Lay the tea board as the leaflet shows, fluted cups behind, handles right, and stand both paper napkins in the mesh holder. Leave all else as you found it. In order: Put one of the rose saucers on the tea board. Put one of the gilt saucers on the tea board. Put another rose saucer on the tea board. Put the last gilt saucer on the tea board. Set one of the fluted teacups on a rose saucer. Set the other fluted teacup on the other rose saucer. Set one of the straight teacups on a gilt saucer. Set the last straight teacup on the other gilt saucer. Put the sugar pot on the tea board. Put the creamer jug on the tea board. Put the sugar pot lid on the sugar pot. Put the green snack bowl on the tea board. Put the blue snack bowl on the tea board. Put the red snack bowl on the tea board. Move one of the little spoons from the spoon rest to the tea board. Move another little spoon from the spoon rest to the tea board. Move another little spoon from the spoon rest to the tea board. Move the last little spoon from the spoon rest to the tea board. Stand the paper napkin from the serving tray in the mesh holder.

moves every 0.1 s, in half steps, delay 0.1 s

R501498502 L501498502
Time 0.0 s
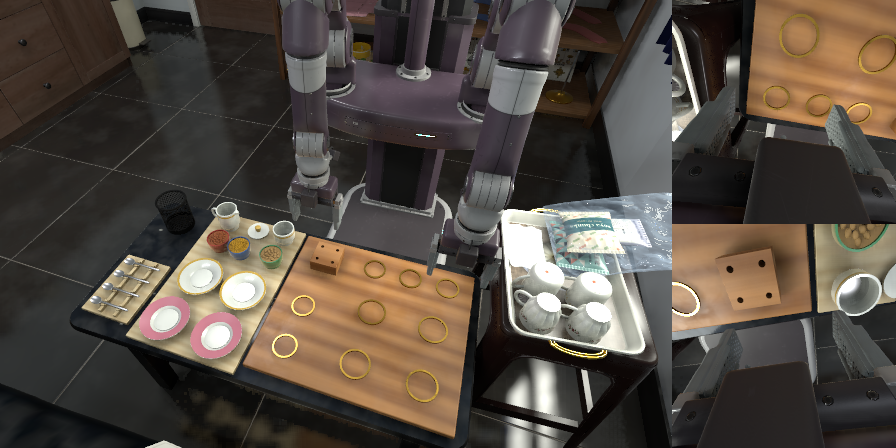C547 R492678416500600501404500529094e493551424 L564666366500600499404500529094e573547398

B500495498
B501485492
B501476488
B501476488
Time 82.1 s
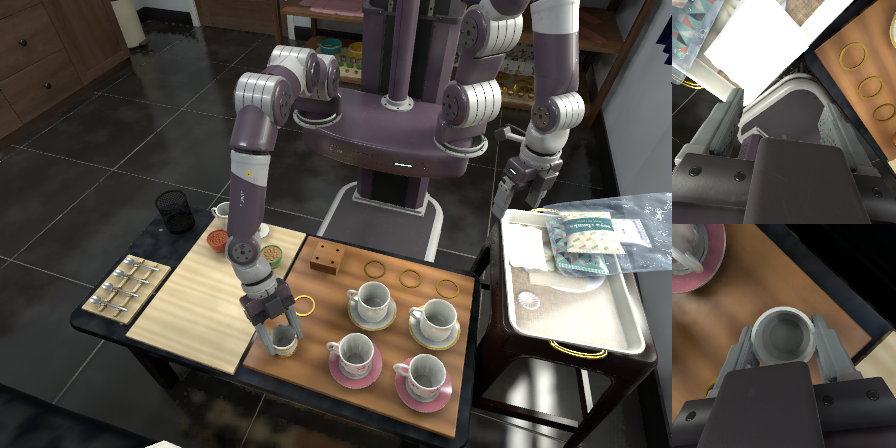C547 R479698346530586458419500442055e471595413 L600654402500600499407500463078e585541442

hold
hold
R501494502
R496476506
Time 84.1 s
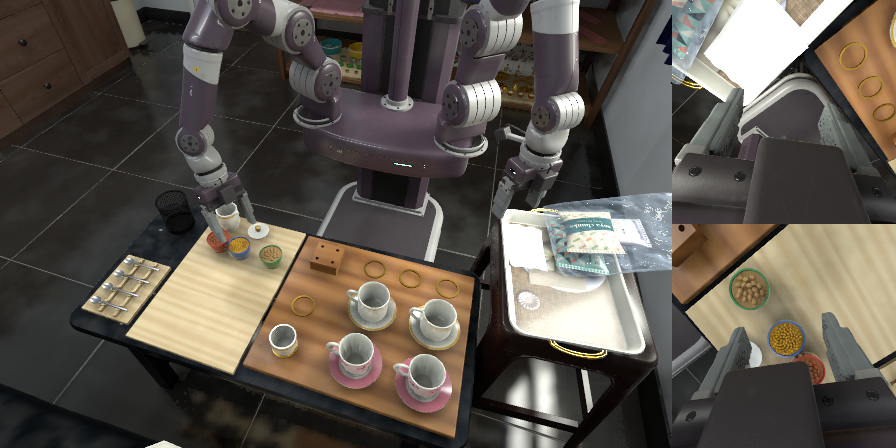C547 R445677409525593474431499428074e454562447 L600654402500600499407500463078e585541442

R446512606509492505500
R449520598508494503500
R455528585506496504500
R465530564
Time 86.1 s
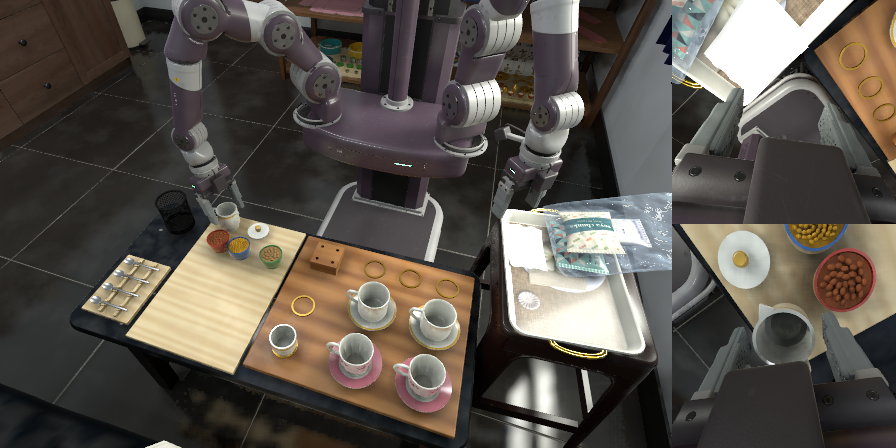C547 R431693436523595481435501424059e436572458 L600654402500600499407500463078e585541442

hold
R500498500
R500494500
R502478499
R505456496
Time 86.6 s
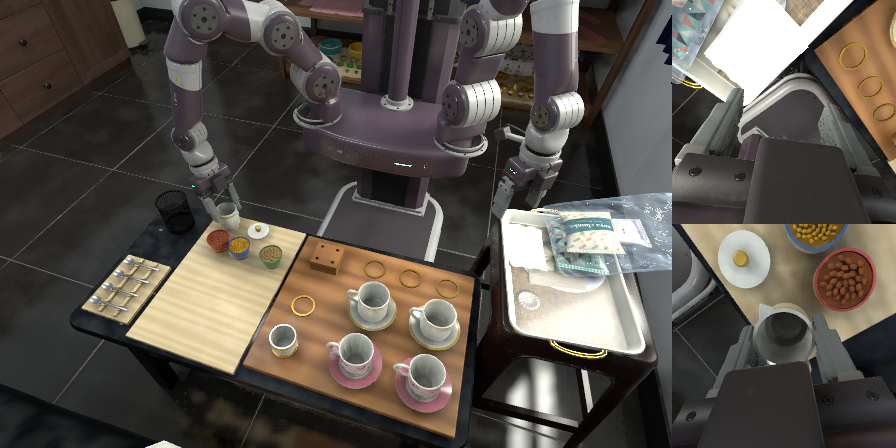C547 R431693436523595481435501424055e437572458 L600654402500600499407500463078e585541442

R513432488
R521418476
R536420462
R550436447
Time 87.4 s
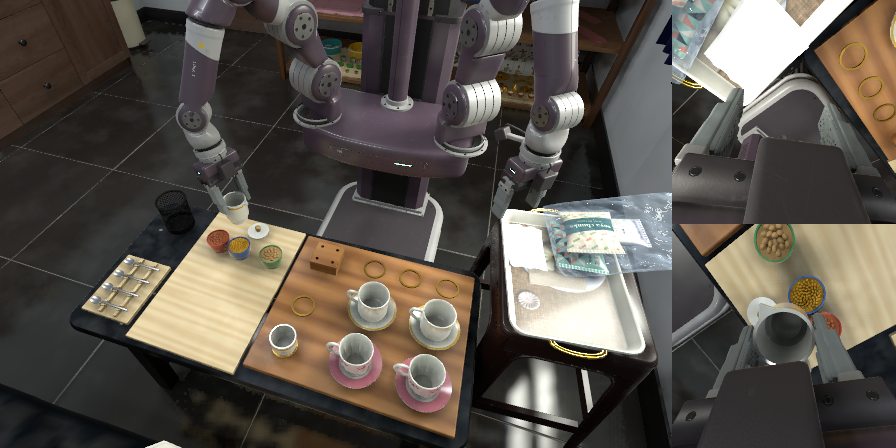C547 R447670417523596482435501424055e459555452 L600654402500600499407500463078e585541442

R572496421
R572498421
R572498421
R572498421
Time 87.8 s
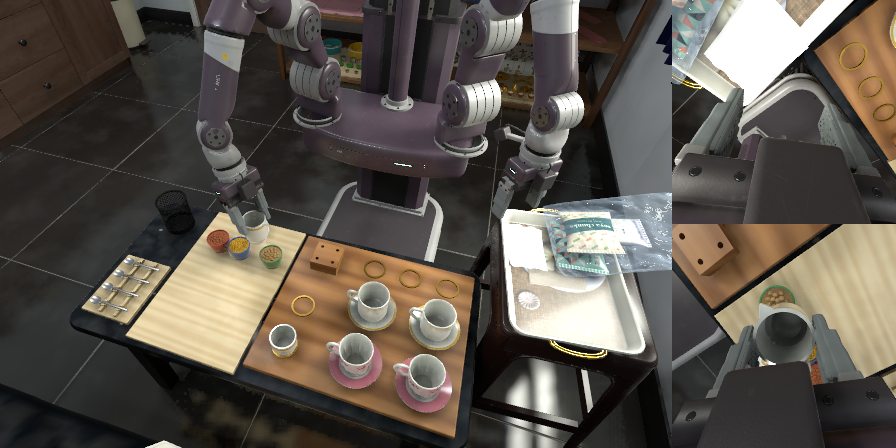C547 R459670403523596482435501424055e465556445 L600654402500600499407500463078e585541442

R572502421
R571510424
R566526428
R561542432
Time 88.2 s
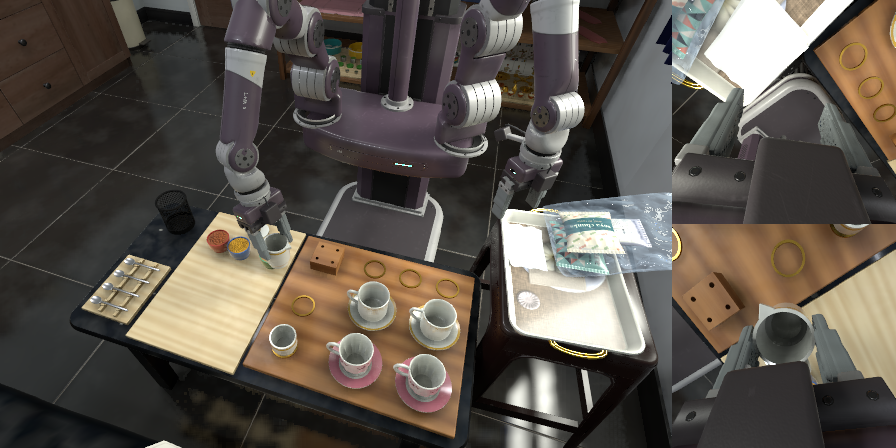C547 R476672384523596482435501424055e475562433 L600654402500600499407500463078e585541442

R550556443
R539562458
R524552475
R514536486
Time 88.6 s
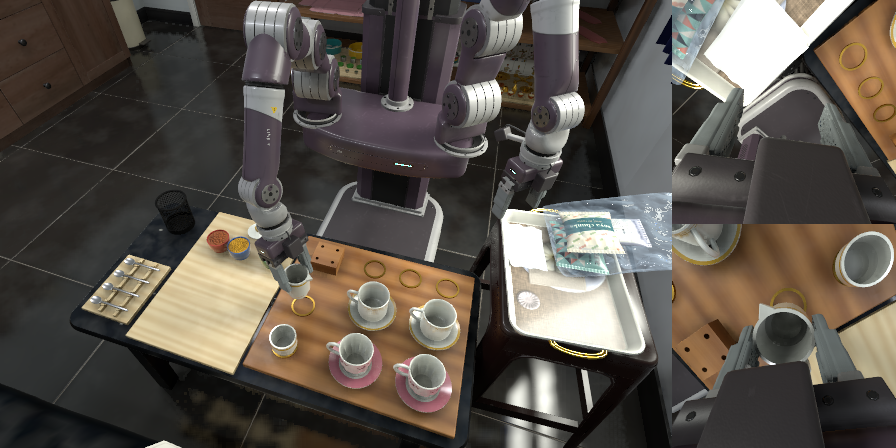C547 R485684373523596482435502424055e478573422 L600654402500600499407500463078e585541442

R506518493
hold
hold
hold
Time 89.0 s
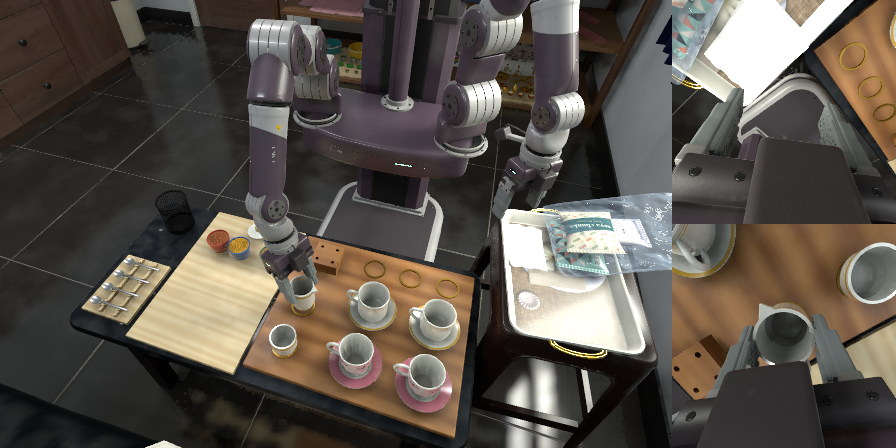C547 R486688372523595481435501424055e479575421 L600654402500600499407500463078e585541442

R498510501
R496520500
R497520499498500501500
R498514501
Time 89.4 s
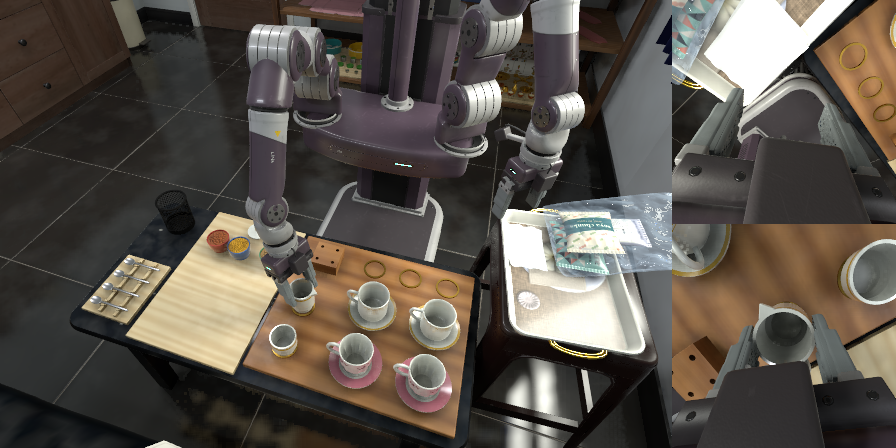C547 R486691372523595481435501424055e478577420 L600654402500600499407500463078e585541442

R501506502
R501502502500500500518
hold
hold
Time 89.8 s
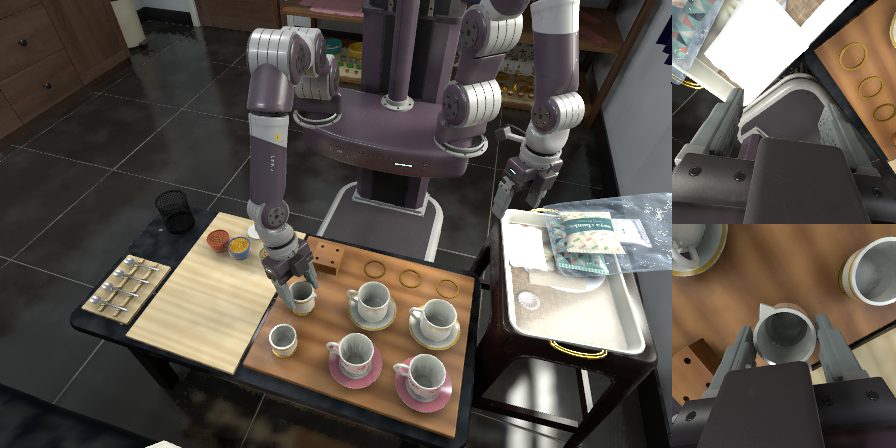C547 R486692372523596481435500424073e478578419 L600654402500600499407500463078e585541442

hold
R498494501
R497480503
R494462507
R487452521500502500503
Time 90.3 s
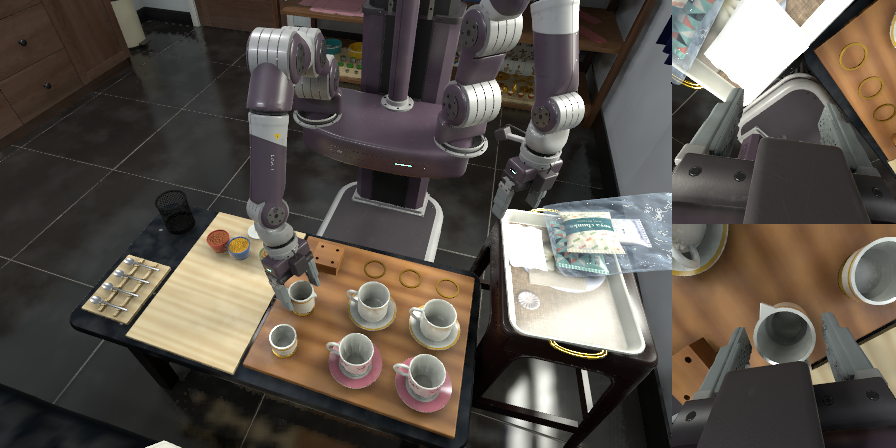C547 R486690372523595481435500424073e478575421 L600654402500600499407500463078e585541442

R477452533499502498490
R464470556497500497500
R453488575496502495493
R447496588495504493500
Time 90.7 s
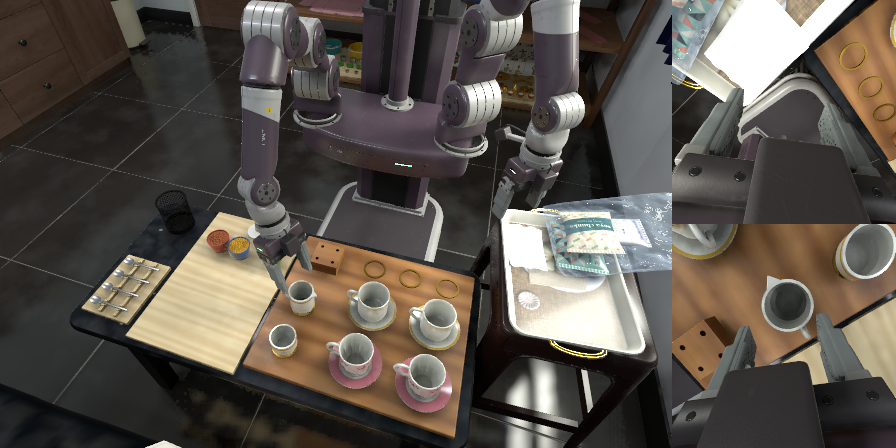C547 R480682381524595479434500425056e473567429 L600654402500600499407500463078e585541442

R446498589495504493493
R447500588495502493500
R447500588495502493492e455496559 Le500498500
R447502588495504493500
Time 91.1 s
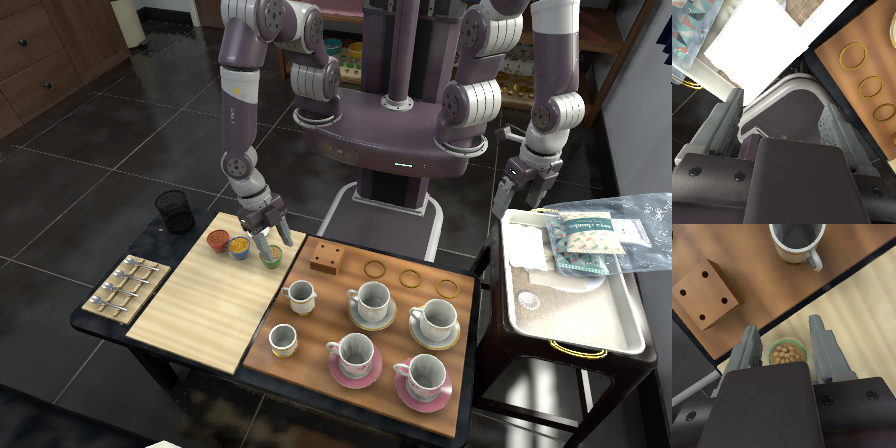C547 R469682399528592474432500426041e464565441 L600654402500600499407500463078e585541442

R449506588495504493494
R448518586495504493500
R450530583495504493500
R456538572496502495500
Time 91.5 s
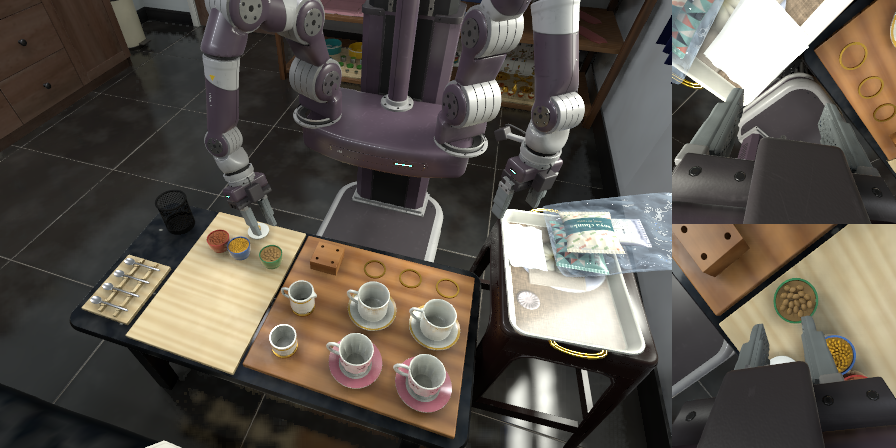C547 R458684417532589468430500429035e453567452 L600654402500600499407500463078e585541442

R464542560498502496500
R474538543
R484530530
R493516514501500502500
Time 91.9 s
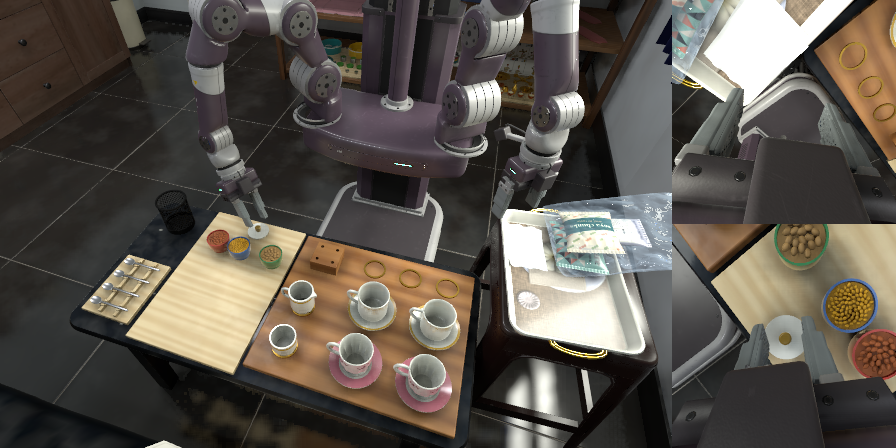C547 R452691428535588466429501429035e445573457 L600654402500600499407500463078e585541442

hold
hold
hold
R502512499
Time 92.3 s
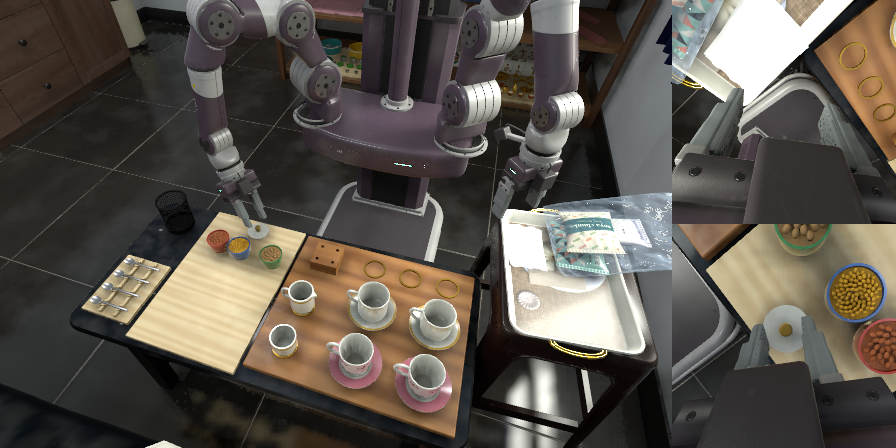C547 R451693430534588467429500429035e443575457 L600654402500600499407500463078e585541442

R505524496501502502500
R508526493
R509522494
R505512496
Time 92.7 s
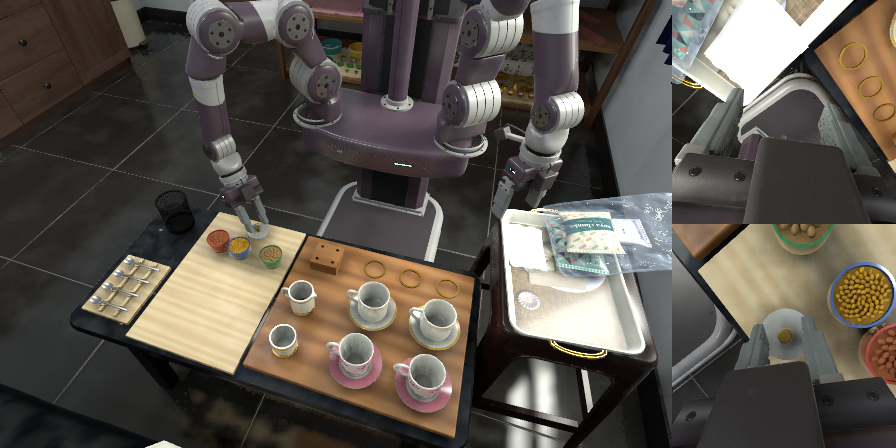C547 R452698428533588467429500430035e443578456 L600654402500600499407500463078e585541442

R502504499
hold
R500498500500500500471
hold
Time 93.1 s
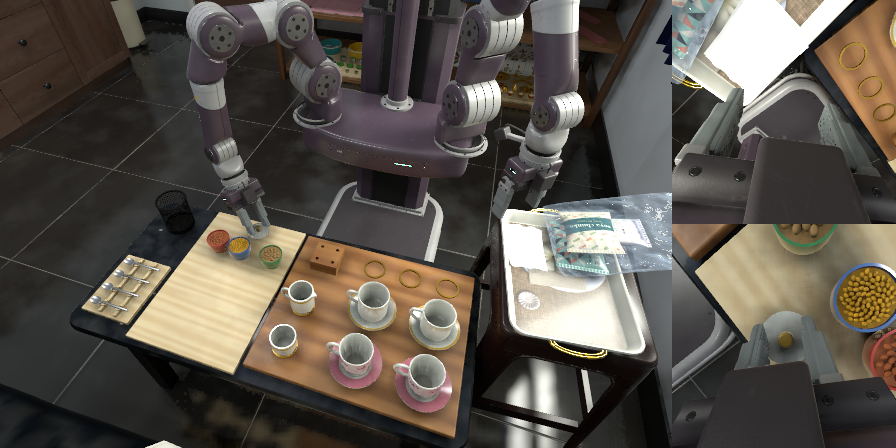C547 R452699428533588467429500430030e443580455 L600654402500600499407500463078e585541442

hold
hold
R500494500
R502476499
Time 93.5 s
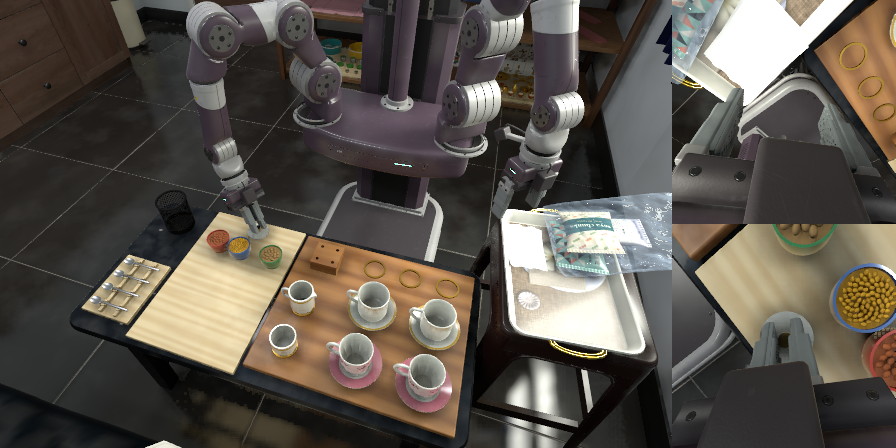C547 R452699428533588467429500430014e443580455 L600654402500600499407500463078e585541442

R502452495
R508426484
R512410467
R522416443
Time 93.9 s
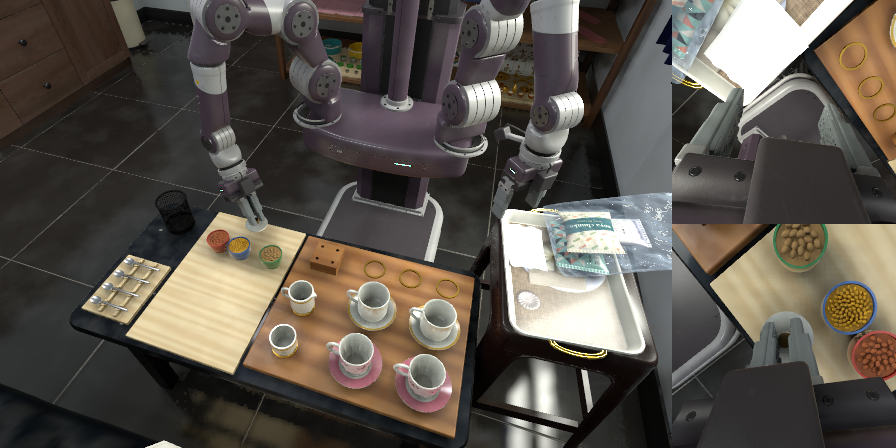C547 R453688426532589467428500430014e447572456 L600654402500600499407500463078e585541442

R530434421
R534460404
R536480397
R536492392
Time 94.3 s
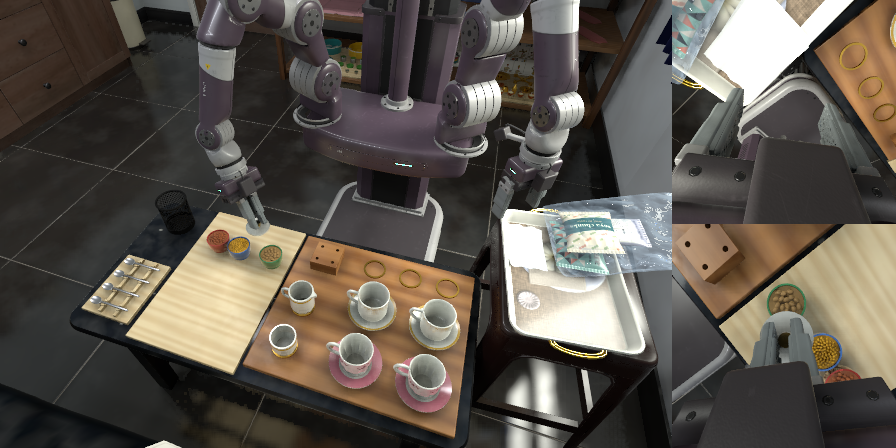C547 R460676405533589468429501430014e459562448 L600654402500600499407500463078e585541442

R538496392
R538496392
R538498392
R536498392
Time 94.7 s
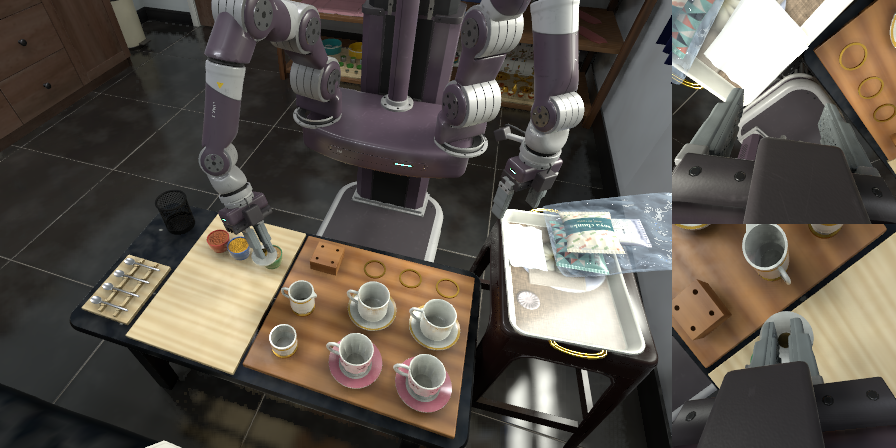C547 R466676385533589468429501430014e463565438 L600654402500600499407500463078e585541442

R537498390
R536502392
R536510397
R534522402
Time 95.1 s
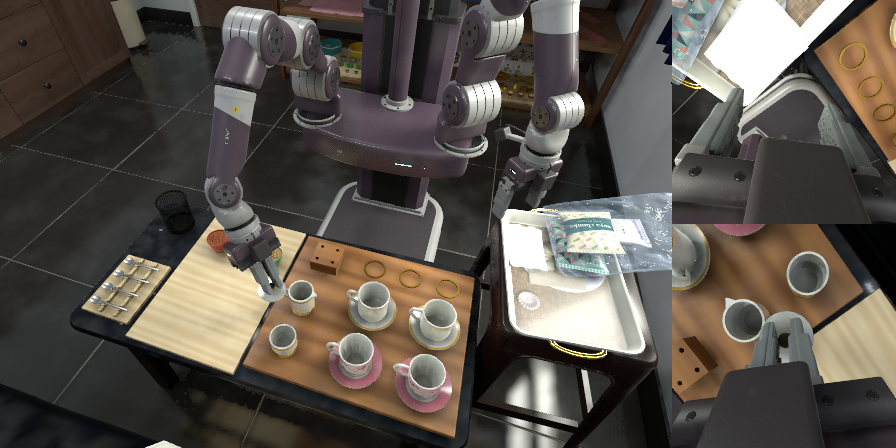C547 R474677363533589468429501430014e468572426 L600654402500600499407500463078e585541442

R530530414
R521532440
R513526462
R506514483
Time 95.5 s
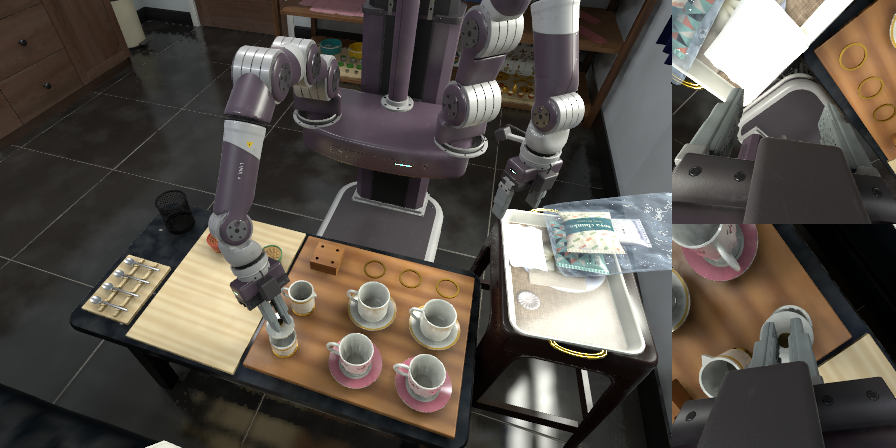C547 R479683347533589467429501430014e471584416 L600654402500600499407500463078e585541442

R502504495
hold
hold
R501510502
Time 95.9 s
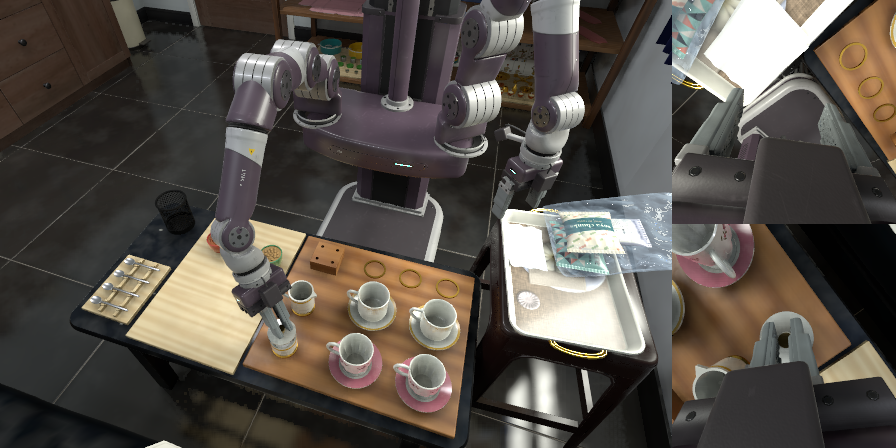C547 R479685345533588467429500430014e472587415 L600654402500600499407500463078e585541442

R501520502
R499520503
R499514503501500502500
R501508502
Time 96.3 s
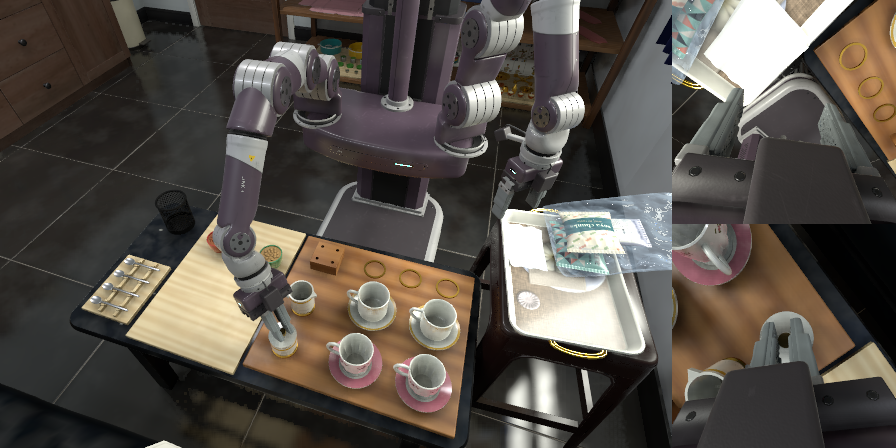C547 R479689346533589467429500430014e472590414 L600654402500600499407500463078e585541442

R500502500500500500522
hold
hold
hold
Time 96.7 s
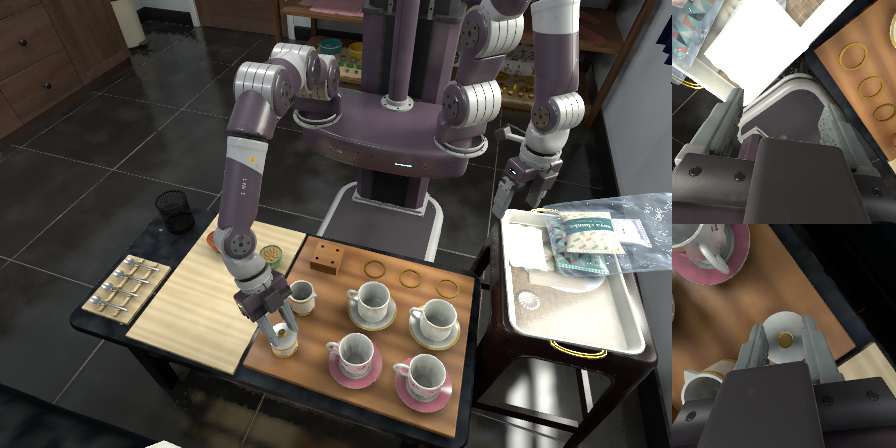C547 R479689345533589467429500430036e472590414 L600654402500600499407500463078e585541442

R500496504
R497482508
R493466516500500500529
R487454538501494502500
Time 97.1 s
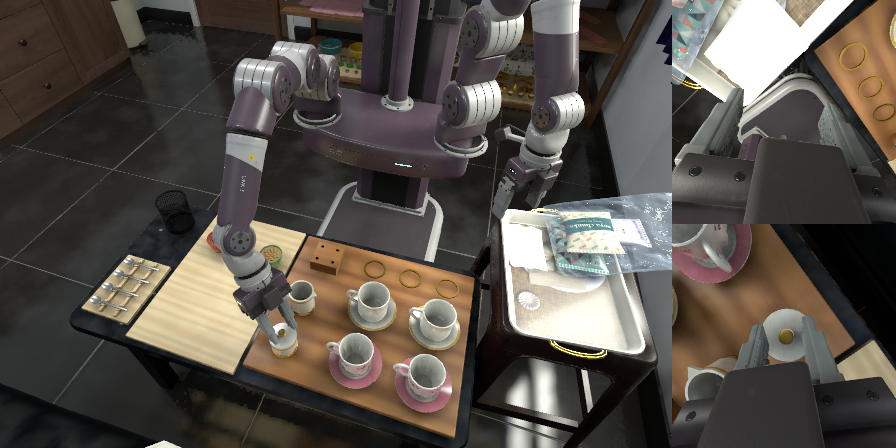C547 R479687346532589467429500430036e471589414 L600654402500600499407500463078e585541442

R480456562502486504538
R475468581502476506500
R473482593505468507500
R472494600506462509500
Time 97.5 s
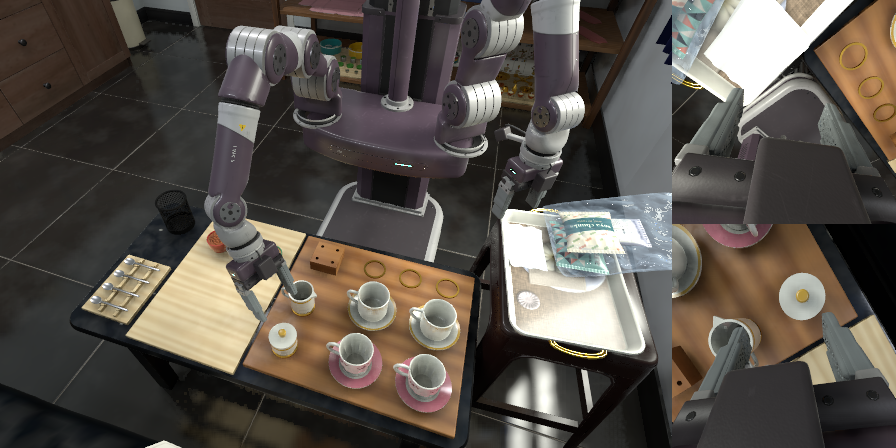C547 R475679360533590472438498422074e469578421 L600654402500600499407500463078e585541442

R472498602506458509500
R471502605506456509500
R471508605505456507500
R472520600506458504500
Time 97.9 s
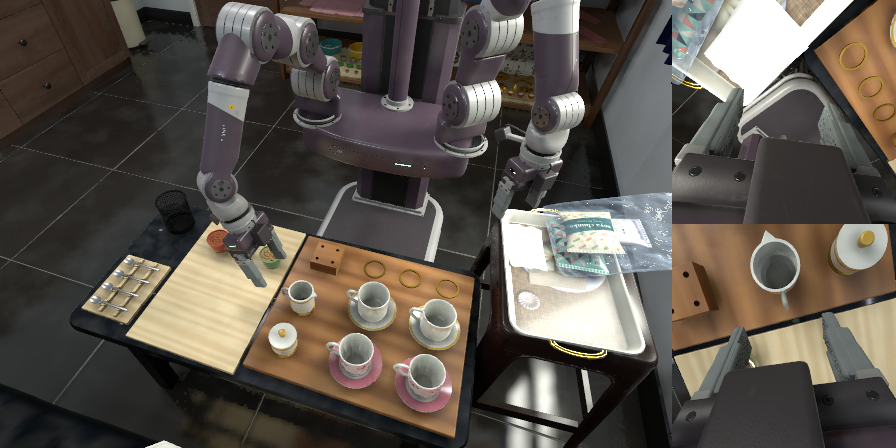C547 R469679381535593484464498407074e465571429 L600654402500600499407500463078e585541442

R474532595506462504500
R477540581503470503500
R481544566503478503500
R488538546503488501500
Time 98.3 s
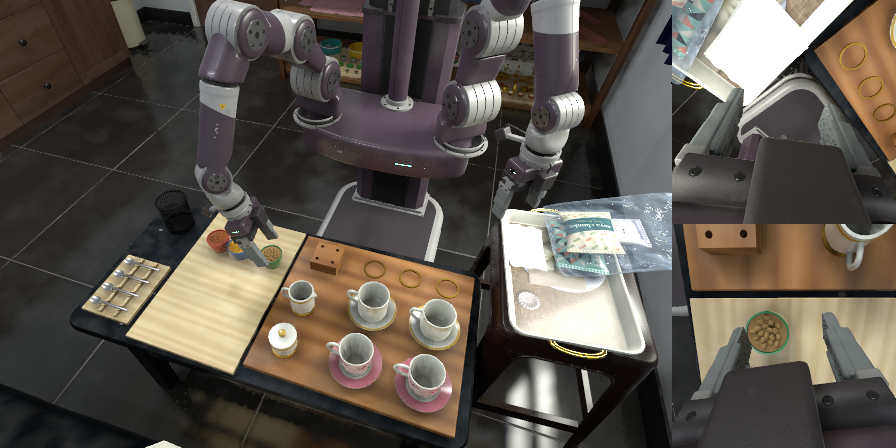C547 R464686400536593495488499401074e460571432 L600654402500600499407500463078e585541442

R493528526
R497514514501498502500
hold
hold
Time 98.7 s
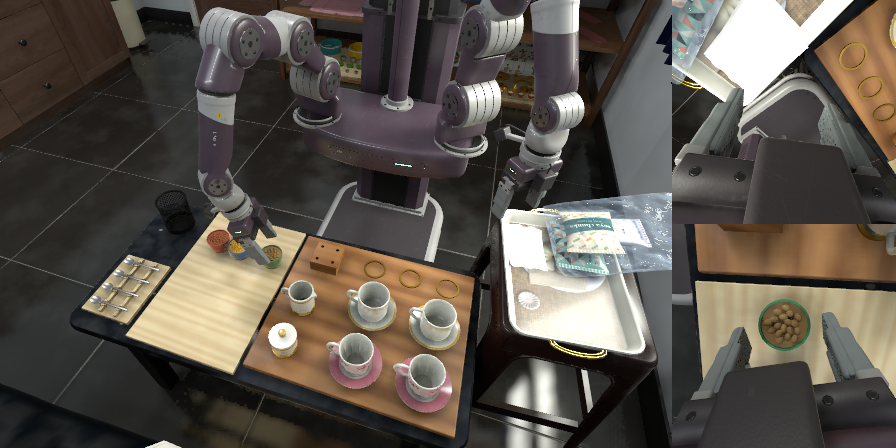C547 R463691405535594497492500400074e457575432 L600654402500600499407500463078e585541442

hold
R500512500
R501526502
R503530501
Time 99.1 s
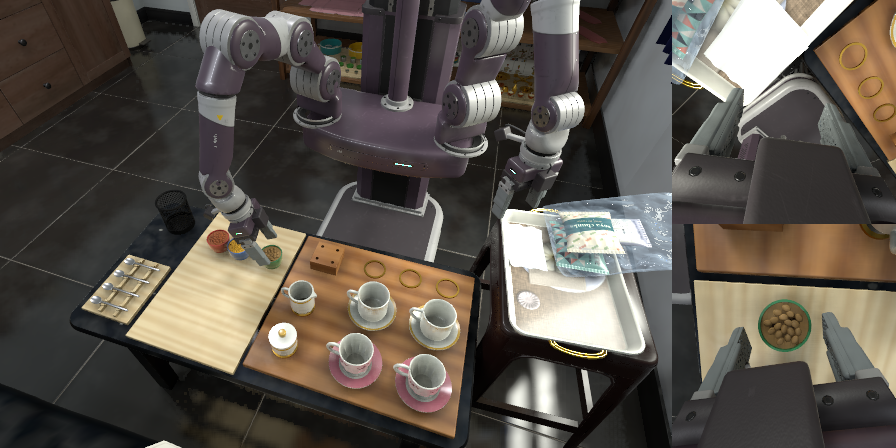C547 R463694405535594498492501400074e456577431 L600654402500600499407500463078e585541442

R505526502
R507522501
R506518500
R504510500
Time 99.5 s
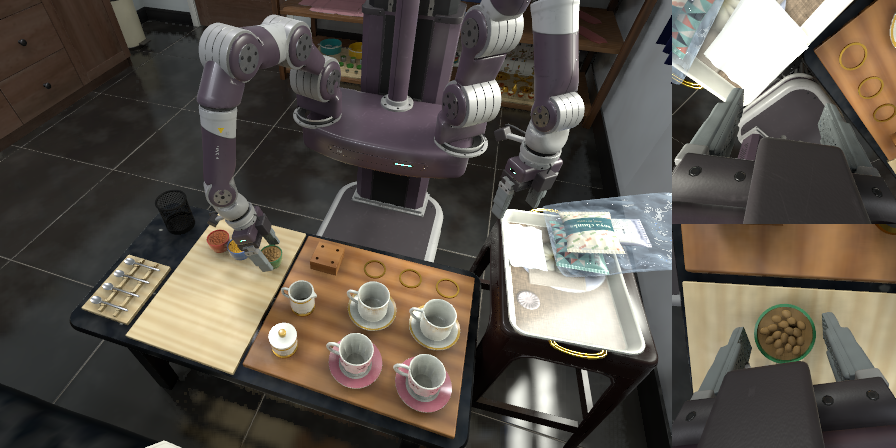C547 R464699405535594498492501400074e456580429 L600654402500600499407500463078e585541442

hold
hold
R500498500500500500471
hold
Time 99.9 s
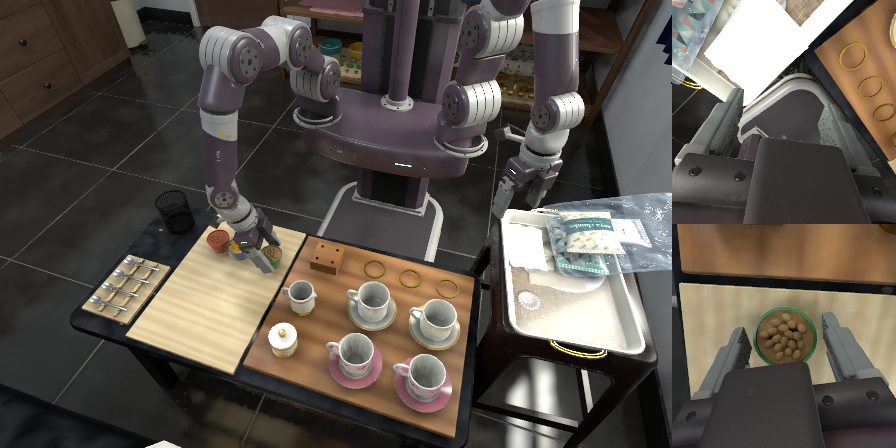C547 R464700405535594498492501400073e456581428 L600654402500600499407500463078e585541442

hold
hold
R501494502
R503478501
R511458500
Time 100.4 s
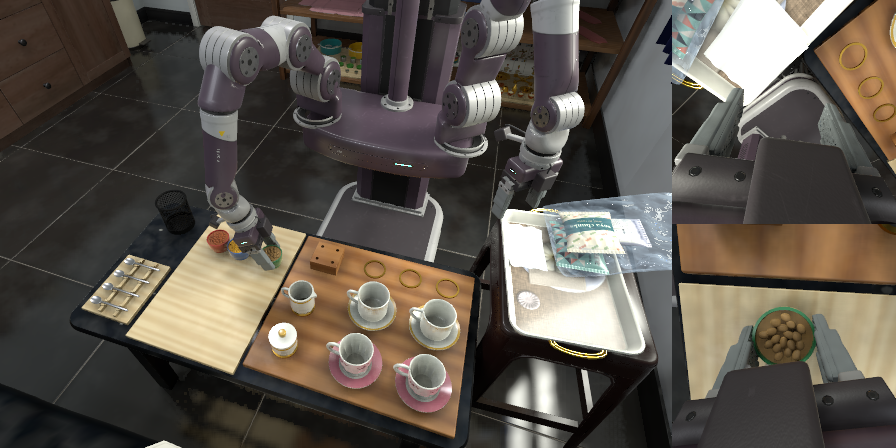C547 R464699405535594498492501400056e456580429 L600654402500600499407500463078e585541442

R535444495
R561442490
R585454487
R597472484
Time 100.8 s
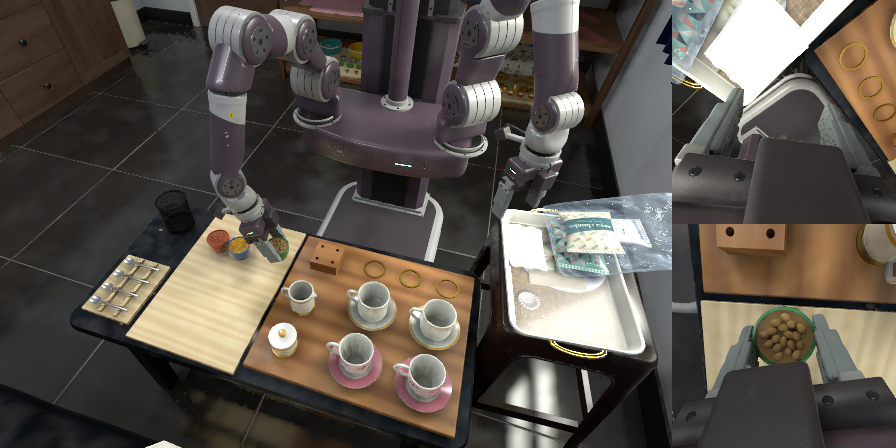C547 R471690403534594498492500400056e463572431 L600654402500600499407500463078e585541442

R602486485
R605492483
R607496482
R607496482
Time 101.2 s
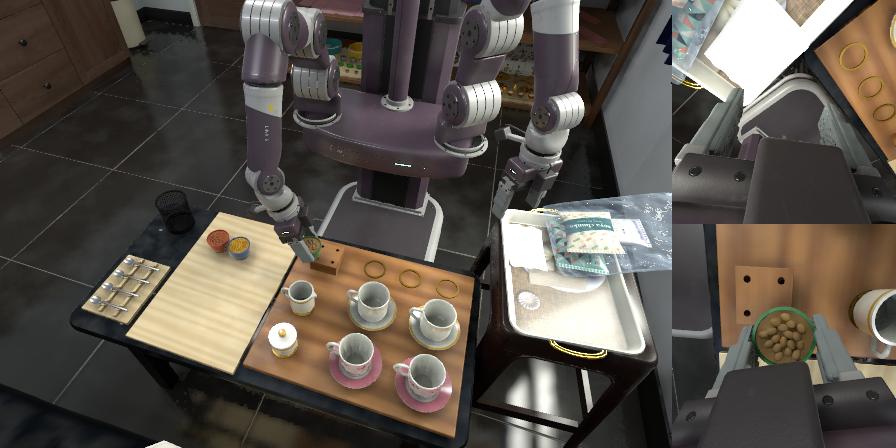C547 R492686400534594498492501400056e477568429 L600654402500600499407500463078e585541442

R605498483
R604498484
R605498483
R605498483
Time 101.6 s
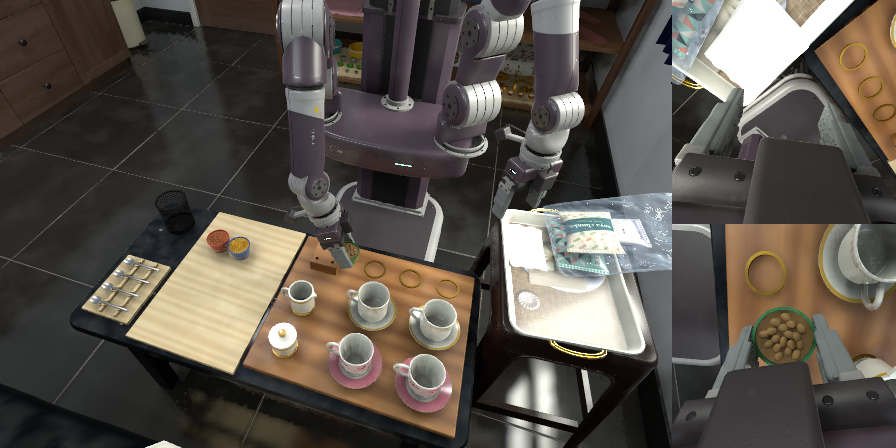C547 R517686395534594498492501400056e496569426 L600654402500600499407500463078e585541442

R605498483
R605498483
R605498483
R605500483
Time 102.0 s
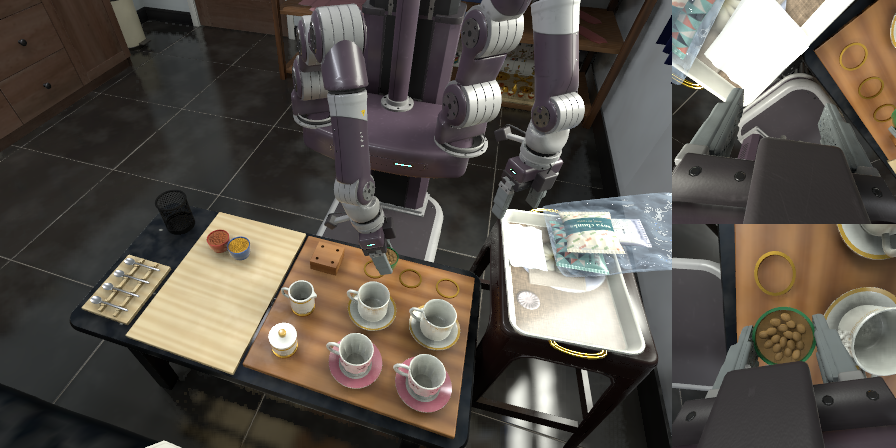C547 R539686391534594498492501400056e510572426 L600654402500600499407500463078e585541442

R604508484
R601516483
R593526484
R578530485
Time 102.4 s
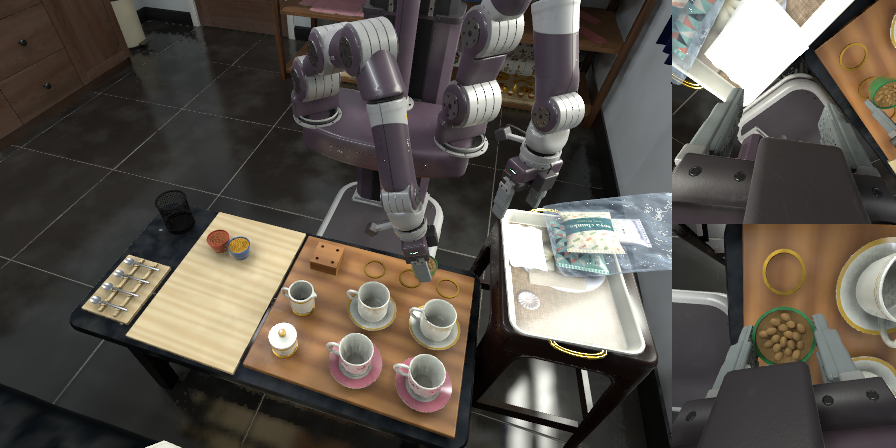C547 R558688388534594498492501400056e520577425 L600654402500600499407500463078e585541442

R558528489
R538522493
R518510497
hold
